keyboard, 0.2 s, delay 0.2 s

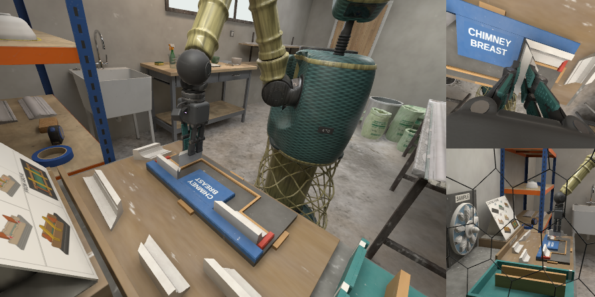R -68 313 551, 0 100 -1, -72 0 70, 14. Camera 447, 4 49 87, 100 -8 0

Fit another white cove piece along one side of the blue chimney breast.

> d2 f10 s3 x14
